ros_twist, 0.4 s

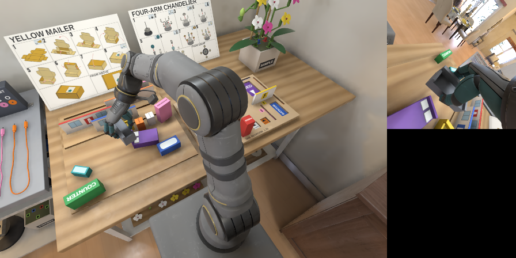R 427 154 124, 1 2 -100, -25 97 2, 35, tips 13 15 104, 18 63 106, 3 63 105. Base. Camera 5 124 613, 53 -29 -80, -48 -88 0

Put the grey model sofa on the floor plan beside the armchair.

twist: {linear: {x: 0.031, y: -0.129, z: 0.015}, angular: {x: 0.03, y: -0.02, z: -0.69}}
gripper: {position: 0.020}
thumb: {thumb_x: 0.000, thumb_y: 0.000, thumb_z: 0.000}
index: {index_x: 0.000, index_y: 0.000, index_z: 0.000}
middle: {middle_x: 0.000, middle_y: 0.000, middle_z: 0.000}
cmd_vel: {linear: {x: 0.000, y: 0.000}, angular: {z: 0.000}}
